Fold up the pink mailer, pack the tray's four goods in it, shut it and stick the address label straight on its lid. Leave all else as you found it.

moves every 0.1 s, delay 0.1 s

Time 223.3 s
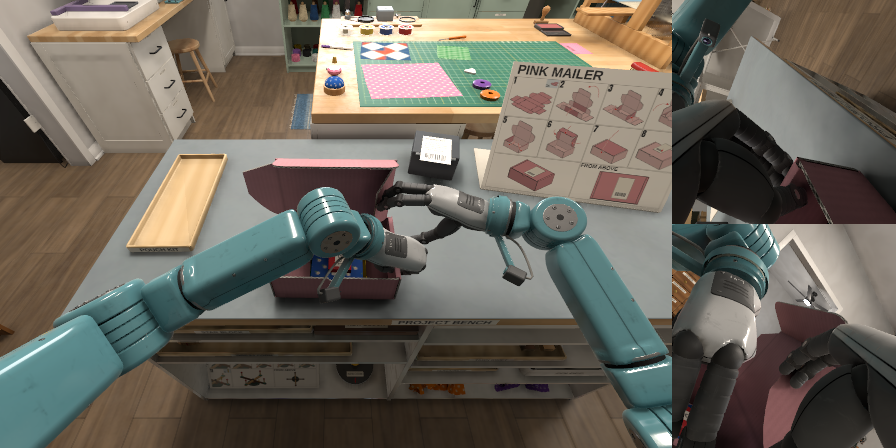C548 R529599340434571527434429526079t515500624i523596625m504592626e596600258 L529615326509593536401507507003t515463623i520445625m505444625e436588288 E500548

R486501522
R491501520i499498500
R501500502m499503500
R511501481
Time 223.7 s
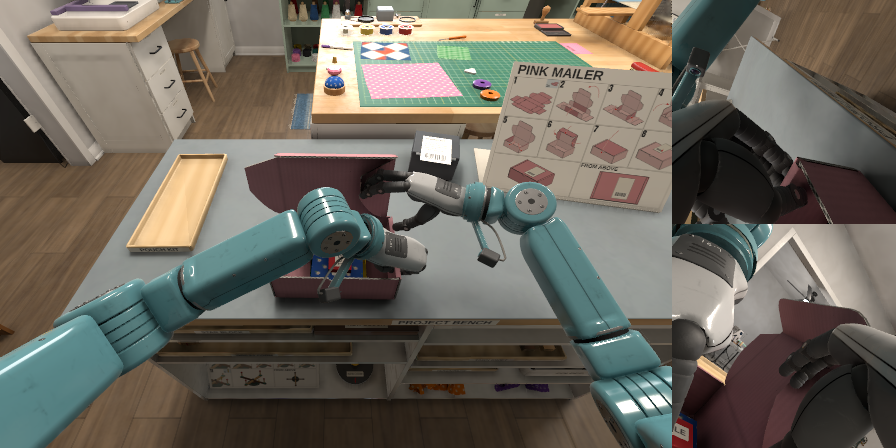C548 R523598348434570526434429525078t515500624i522594626m505592625e590598266 L529615326509593536401507507003t515463623i520445625m505444625e436588287 E500548

R521502476m499502499
R527504483
R529509495
R530514505
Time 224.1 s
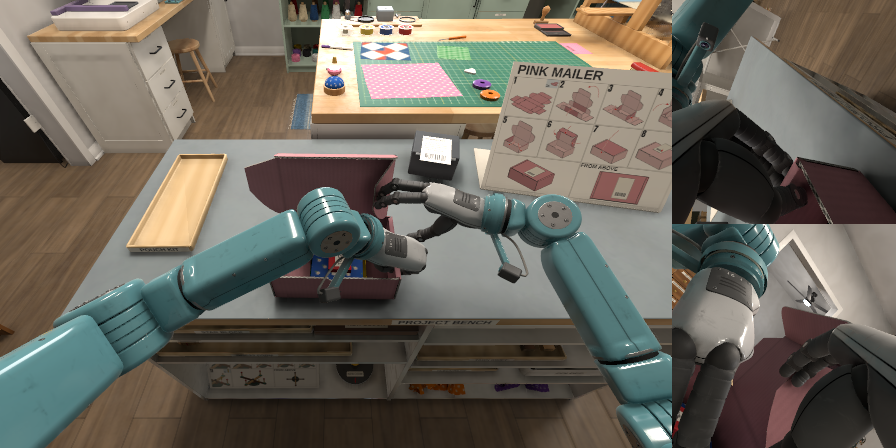C548 R531599340434570527434429525079t515500624i521593625m504594625e596600258 L529615326509593536401507507003t515463623i520445625m505444625e436588288 E500548

R530516512m500499500
R528515515m500499501
R517509512
R506503505 Lt507472486m499510495
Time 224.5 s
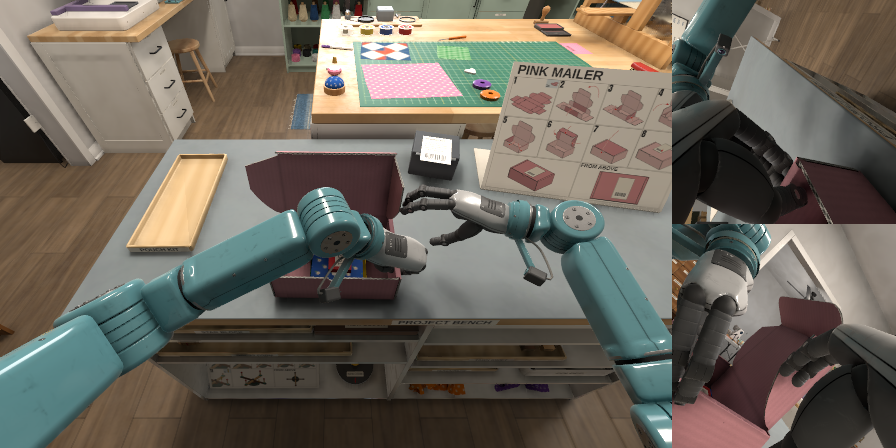C548 R543605343434570527434429525079t515500624i521594625m504594625e598598258 L529615326509593536401507507003t515463623i520445625m505444625e436588287 E500548

hold
hold
Lm501509496
hold
R500502501
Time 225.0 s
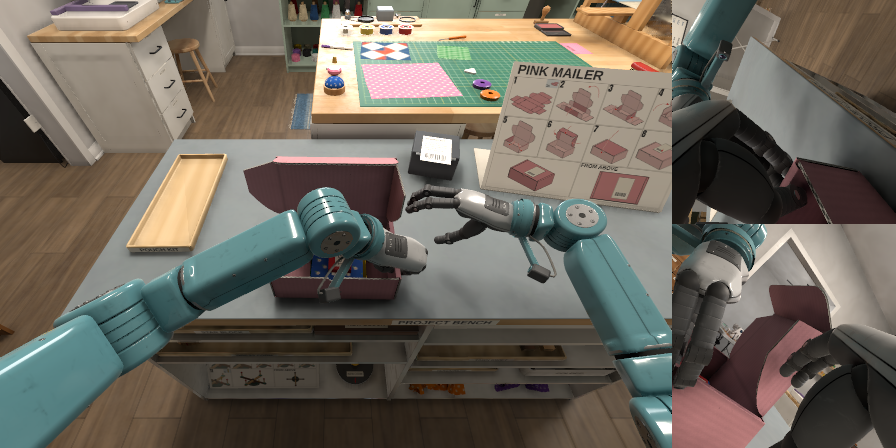C548 R545605344434570527434429525079t515500624i521594625m504594626e598598259 L529616326509593536401507508003t515463623i520445625m503445625e436588287 E500548

hold
hold
hold
Rt500508501i500493501m501495500 Lt504485495i500511496m500505498
Rt500514501i500488501m501489500 Lt500499500i500501500m500501500
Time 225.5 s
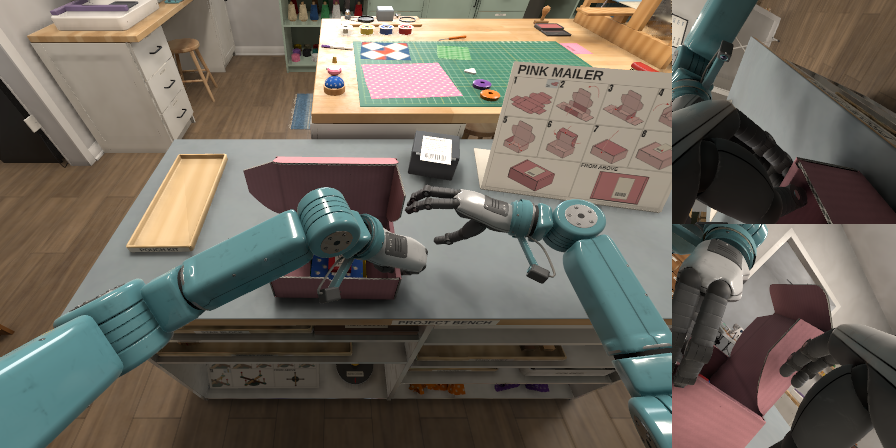C548 R545606345434570527434429525078t515500624i521593625m504593626e598598259 L529616326509593536401507508003t515463623i520445625m504445625e436588287 E500548

Rt500513500i500488500m500488500 Lt500501500i500499500m500499500
Rt500510500i500491500m500488500 Lt500501500i500499500m500498500
Rt500509500i500490500m500489500 Lt501502500i500498500m500498500
Rt500505499i500495499m500498499 Lt501502500i500498500m500498500
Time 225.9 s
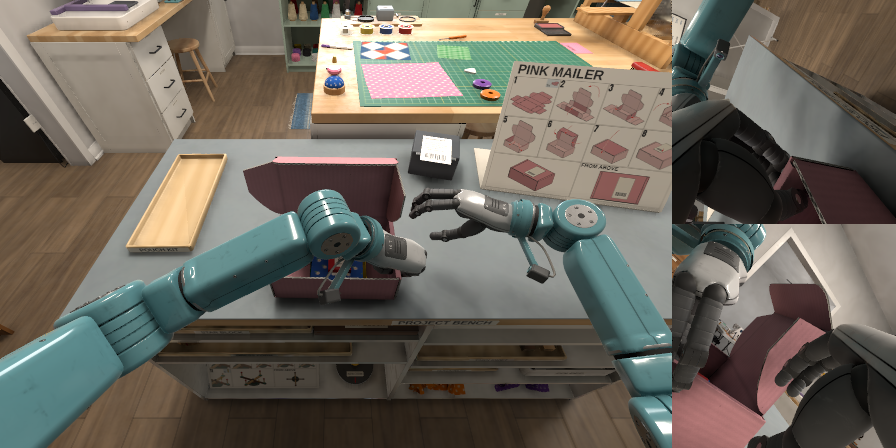C548 R544606344434570526434429525049t515515625i521579626m504579626e597598259 L529617326509593535400507507008t515465624i520442625m503442625e436588287 E500548

Rt500498500i500498500m500498500 Lt501509500i500491500m500490500
Rt500501500i500498500m500498500 Lt500513500i501484499m500485499
Rt501509499i500493499m500496499 Lt500517501i501482500m501483500
Rt500502500i500498500m500498500 Lt500518500i501482500m501483500
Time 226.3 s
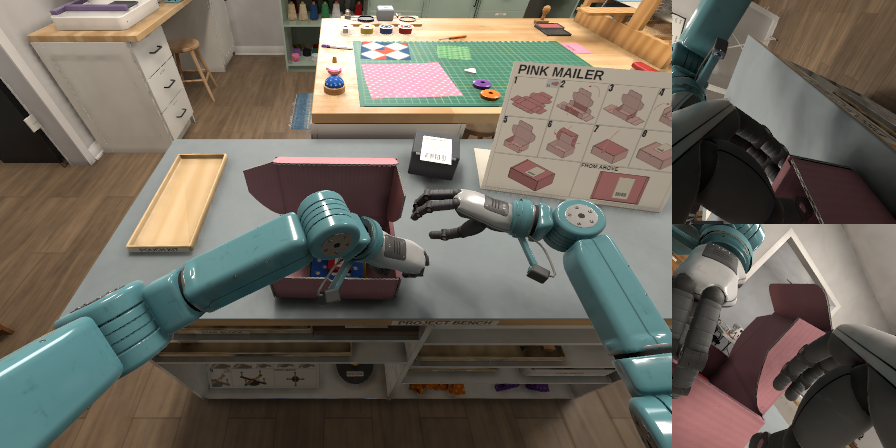C548 R545606344434570527434429525042t515518624i521574626m504575625e598598259 L529617326509593535400507507030t515476624i520430625m503430625e436588287 E500548

Rt500505499i500497499m500497499 Lt500519500i501483500m500483500
Rt500497500i500503500m500500501 Lt500516500i501485500m500484500
Ri500502500
Li500496500
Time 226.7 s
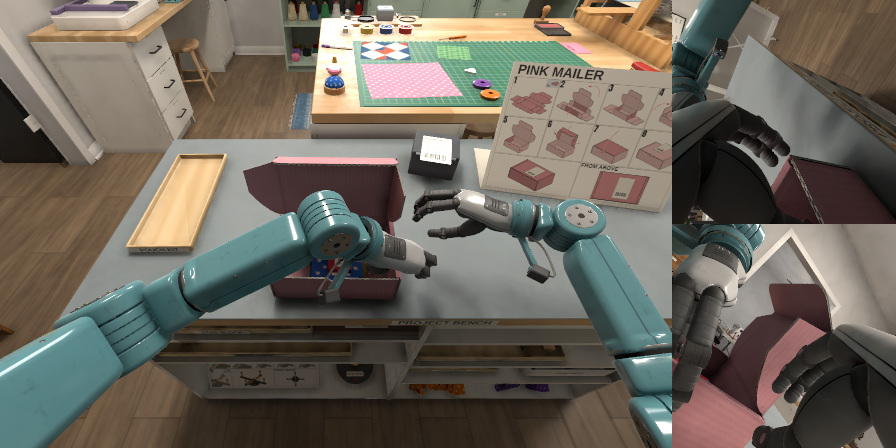C548 R545606344434570527434429525036t515522624i521572625m504573625e598598259 L529617326509593535400507507073t515497624i521409625m504409625e436588287 E500548

hold
hold
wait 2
L500492500
L500479500500499500500
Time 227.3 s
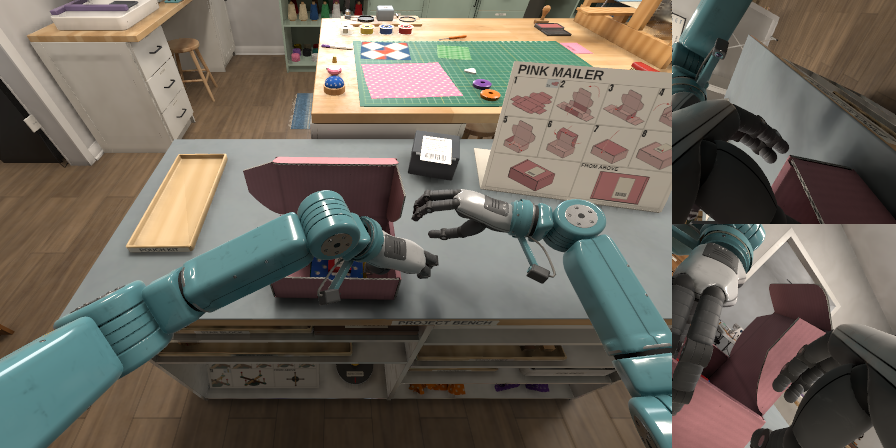C548 R545606344434570527434429525038t515520624i521573625m504573626e598598259 L529617326509593535400507507078t515500624i521407625m504407625e436588287 E500548

R506499489 L498468500
R516496470499500499500e522498472 L495464500500499500500
R512493463499498494500e527494469 L482469499
R495491471502496488500 L464478498500499500500
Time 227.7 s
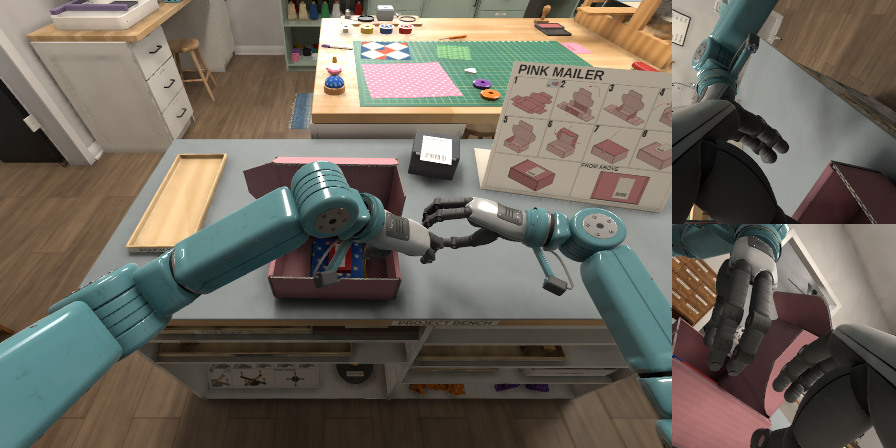C548 R549605336436572526433431526038t515520624i521573625m504573626e602598253 L527604326509593536400507506078t515500624i521407625m504406625e436584290 E500548

R479490483504495483500 L450486499
R473490489505495482500 L445490499
R473490490505495482500 L446490497
R472490491505495482500 L446491497
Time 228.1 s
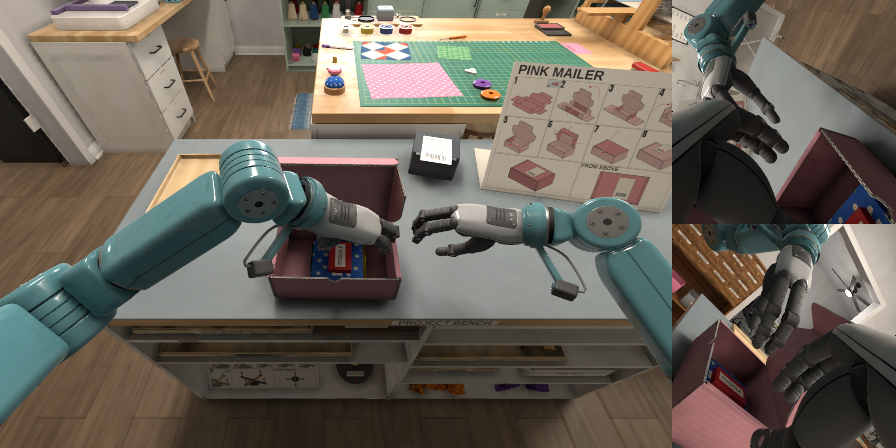C548 R541601329453584527416448517038t515520624i521573625m504573626e608594251 L506597325508593536400507505078t515500624i521407625m504406625e420582288 E500548

R471490491505495482500 L445491498
R471491491506495482500 L445491498
R471491491506495482500 L446492501498499498500
R469491491505495482500 L448494508497498493500
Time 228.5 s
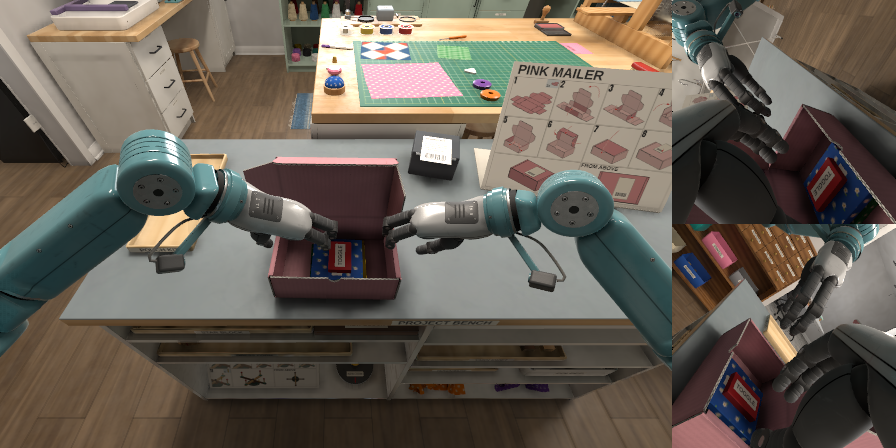C548 R529598325475592531404472507038t515520624i521573625m504573626e608589261 L483593324509593536400508505078t515500624i521407625m504406625e400578280 E500548

R462494493504495484500 L454498515495497488500
R452497497504496488500 L462502520494496484500
R446501501502498493500 L468503522494495483500
R445504503 L470504522494494482500
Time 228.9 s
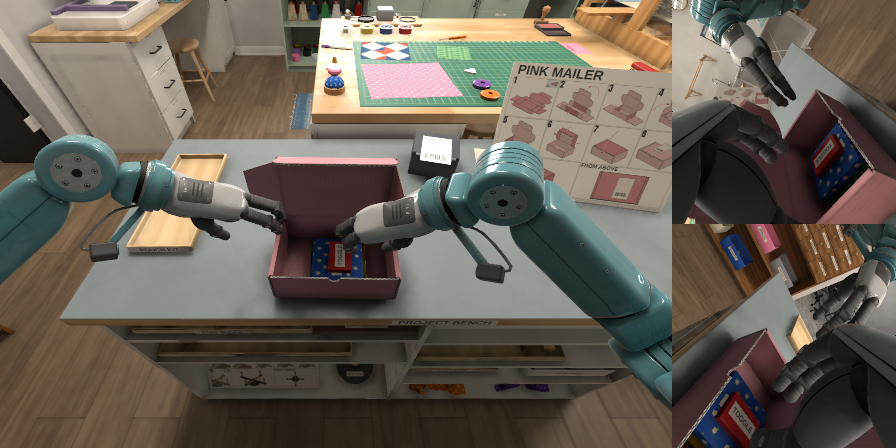C548 R512596324493593536400492500038t515520624i521573625m504573626e596586276 L465593331525592529404527499078t515500624i521407625m504406625e387576269 E500548

R445505504 L471504522494494482500
R445505505 L471504522494495483500
R445506506 L472505522494495483500
R446507506 L472505522494495482500
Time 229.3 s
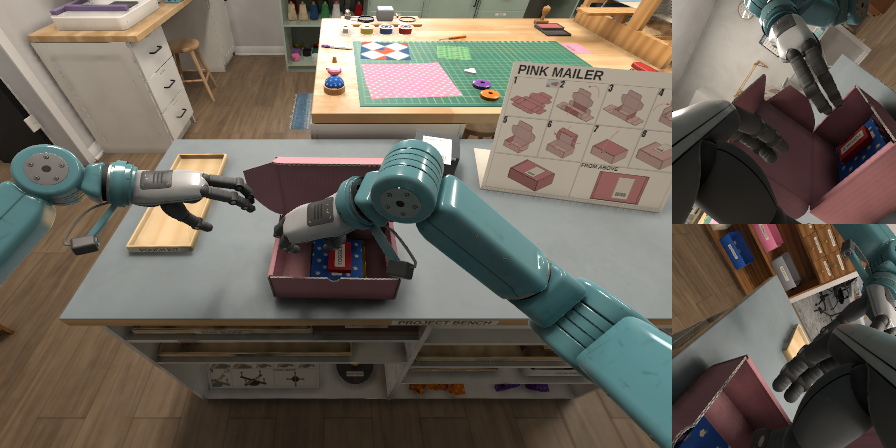C548 R489598326494593535400494500038t515520624i521573625m504573626e575587286 L453594340547585524414550488078t515500624i521407625m504406625e386579264 E500548

R456514504 L474506526494495483500
R474524502 L479509533495495484500
R490524501 L492512541496496488500
R498513501 L507515546498498494500
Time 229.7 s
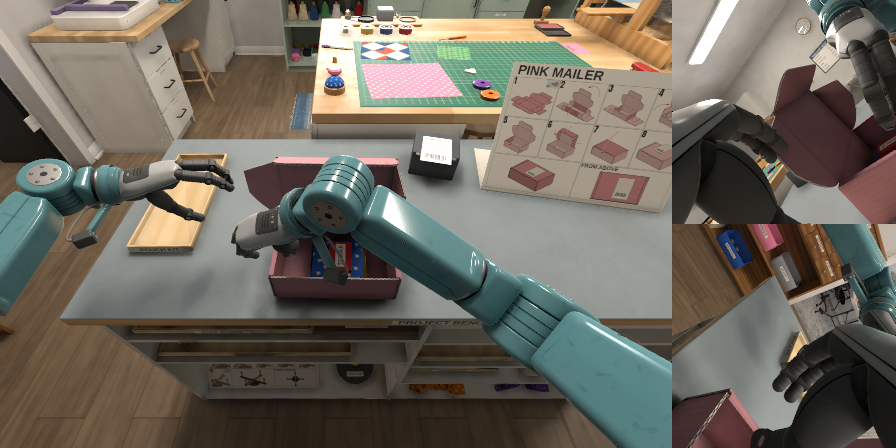C548 R473605327495593535400494500038t515520624i521573625m504573626e561587287 L444597353565573521431569478078t515500624i521407625m504406625e393583268 E500548

L514513537
R501501500 L509507518
L502502505
hold
